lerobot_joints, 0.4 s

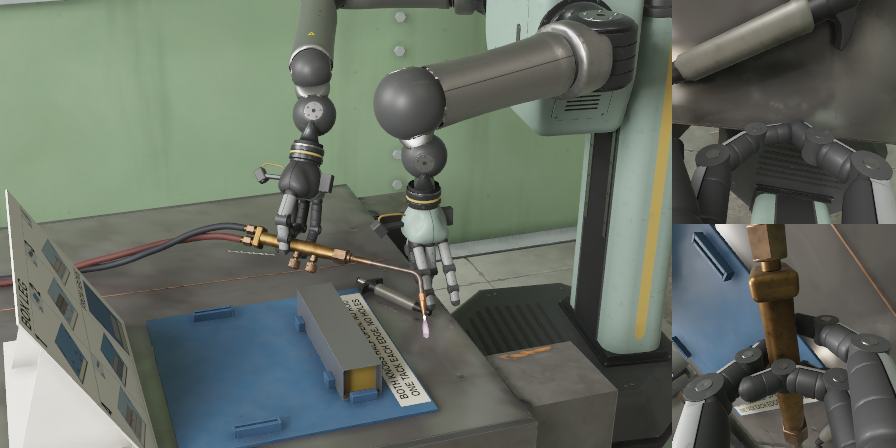R joints 91 19 -108 102 -42 -15 -69, 536 85 545, 27 46 -85, -48 -70 -53, 0, tips 0 -16 147, 23 13 146, 0 -20 106, -23 16 147. L joints 89 28 -117 133 -70 -19 -68, 309 124 477, -1 1 -100, 17 -99 -1, 0, tips 0 12 140, 23 -94 136, 0 0 137, -23 -90 139. Torso joints 390. Base. Camera 697 1677 1330, -14 -90 -42, -99 16 -1
{"right_j1.pos": 90.7, "right_j2.pos": 19.5, "right_j3.pos": -108.3, "right_j4.pos": 102.5, "right_j5.pos": -41.7, "right_j6.pos": -14.9, "right_j7.pos": -68.8, "right_grip.pos": 0, "right_thumb_x.pos": 0.0, "right_thumb_y.pos": -15.9, "right_thumb_z.pos": 147.2, "right_index_x.pos": 23.0, "right_index_y.pos": 13.1, "right_index_z.pos": 146.2, "right_middle_x.pos": 0.0, "right_middle_y.pos": -19.5, "right_middle_z.pos": 106.3, "right_ring_x.pos": -23.0, "right_ring_y.pos": 16.0, "right_ring_z.pos": 147.3, "left_j1.pos": 89.5, "left_j2.pos": 27.6, "left_j3.pos": -117.4, "left_j4.pos": 133.4, "left_j5.pos": -70.0, "left_j6.pos": -18.7, "left_j7.pos": -67.8, "left_grip.pos": 0, "left_thumb_x.pos": 0.0, "left_thumb_y.pos": 11.5, "left_thumb_z.pos": 140.3, "left_index_x.pos": 23.0, "left_index_y.pos": -94.2, "left_index_z.pos": 136.3, "left_middle_x.pos": 0.0, "left_middle_y.pos": 0.4, "left_middle_z.pos": 137.2, "left_ring_x.pos": -23.0, "left_ring_y.pos": -90.4, "left_ring_z.pos": 138.7, "t1.pos": 390.1, "forward.pos": 0.0, "left.pos": 0.0, "turn_left.pos": 0.0}

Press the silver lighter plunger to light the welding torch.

{"right_j1.pos": 92.8, "right_j2.pos": 19.4, "right_j3.pos": -106.6, "right_j4.pos": 101.8, "right_j5.pos": -43.8, "right_j6.pos": -12.2, "right_j7.pos": -67.8, "right_grip.pos": 0, "right_thumb_x.pos": 0.0, "right_thumb_y.pos": 5.3, "right_thumb_z.pos": 138.3, "right_index_x.pos": 23.0, "right_index_y.pos": 2.5, "right_index_z.pos": 142.1, "right_middle_x.pos": 0.0, "right_middle_y.pos": -26.7, "right_middle_z.pos": 105.2, "right_ring_x.pos": -23.0, "right_ring_y.pos": 2.0, "right_ring_z.pos": 140.9, "left_j1.pos": 89.5, "left_j2.pos": 27.6, "left_j3.pos": -117.4, "left_j4.pos": 133.4, "left_j5.pos": -70.0, "left_j6.pos": -18.8, "left_j7.pos": -67.9, "left_grip.pos": 0, "left_thumb_x.pos": 0.0, "left_thumb_y.pos": 18.8, "left_thumb_z.pos": 142.9, "left_index_x.pos": 23.0, "left_index_y.pos": -97.1, "left_index_z.pos": 134.1, "left_middle_x.pos": 0.0, "left_middle_y.pos": -11.3, "left_middle_z.pos": 143.5, "left_ring_x.pos": -23.0, "left_ring_y.pos": -95.5, "left_ring_z.pos": 134.8, "t1.pos": 390.3, "forward.pos": 0.0, "left.pos": 0.0, "turn_left.pos": 0.0}
